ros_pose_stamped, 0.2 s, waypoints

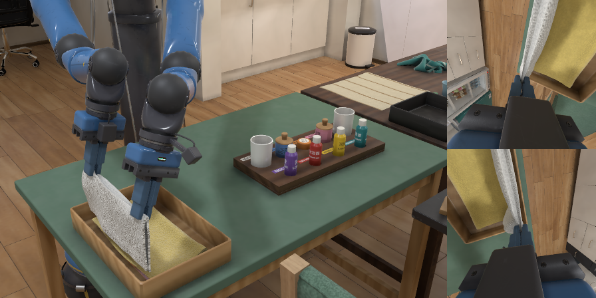R 662 112 923, 18 -21 -96, 68 -68 27, 5. L 805 257 920, 37 -20 -91, -65 64 -41, 7. Base. Camera 1575 510 1458, -88 -11 -46, -12 99 -1
right_pose: {position: {x: 0.6617, y: 0.1124, z: 0.9230}, orientation: {x: 0.915, y: 0.379, z: 0.045, w: 0.131}}
right_gripper: {position: 0.0053}
left_pose: {position: {x: 0.8049, y: 0.2572, z: 0.9205}, orientation: {x: -0.389, y: 0.896, z: -0.169, w: 0.134}}
left_gripper: {position: 0.0070}
base: {forward: 0.0000, left: 0.0000, turn_left: 0.000}

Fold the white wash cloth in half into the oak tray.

right_pose: {position: {x: 0.6643, y: 0.1097, z: 0.9220}, orientation: {x: 0.912, y: 0.385, z: 0.045, w: 0.131}}
right_gripper: {position: 0.0050}
left_pose: {position: {x: 0.8062, y: 0.2569, z: 0.9194}, orientation: {x: -0.397, y: 0.892, z: -0.167, w: 0.136}}
left_gripper: {position: 0.0060}
base: {forward: 0.0000, left: 0.0000, turn_left: -0.001}
